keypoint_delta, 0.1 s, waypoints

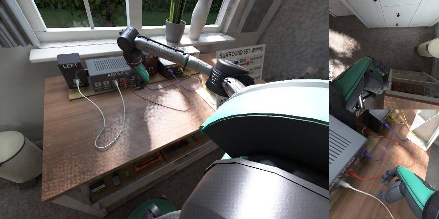R -99 384 488, -43 90 -9, 80 42 42, 22, tips 15 28 124, 24 65 125, 6 65 125, -10 40 66, -22 39 59. L -499 277 -35, 18 75 64, 31 -66 69, 22, tips 15 -28 125, 24 -65 126, 6 -65 126, -10 -40 66, -21 -39 59. Base. Head -46 40. Camera 487, 9 73 68, 99 -13 0

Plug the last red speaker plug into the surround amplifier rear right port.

R501493500499501496505503504t500497500i500503500m500503500r500499500l501500500 L500501500501495504497501498t500501500i500500500m500500500r500500500l500500500 B500500500 E502500
